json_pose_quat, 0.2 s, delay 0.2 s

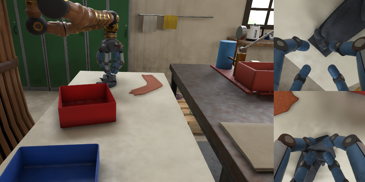R 451 275 105, 2 -13 -99, -99 15 -4, 30, tips 0 -25 179, 25 0 179, 0 25 179, -25 0 179. L 380 502 72, 0 1 -100, 27 -96 -1, 65, tips 0 42 179, 42 0 178, 0 -43 179, -42 0 179. Camera 740 -857 442, -11 92 -36, 99 13 3
{"right": {"position": [0.451, 0.275, 0.105], "rotation": [0.035, 0.651, -0.757, 0.056], "gripper": 0.030, "thumb": [0.000, -0.025, 0.179], "index": [0.025, 0.000, 0.179], "middle": [0.000, 0.025, 0.179], "ring": [-0.025, 0.000, 0.179]}, "left": {"position": [0.380, 0.502, 0.072], "rotation": [0.003, -0.990, -0.138, 0.002], "gripper": 0.065, "thumb": [0.000, 0.042, 0.179], "index": [0.042, 0.000, 0.178], "middle": [0.000, -0.043, 0.179], "ring": [-0.042, 0.000, 0.179]}}

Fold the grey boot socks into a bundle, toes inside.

{"right": {"position": [0.488, 0.210, 0.104], "rotation": [0.019, 0.652, -0.758, 0.031], "ring": [-0.024, 0.000, 0.179]}, "left": {"position": [0.386, 0.486, 0.051], "rotation": [0.001, -0.990, -0.138, -0.001], "thumb": [0.000, 0.043, 0.178], "ring": [-0.042, 0.000, 0.178]}}
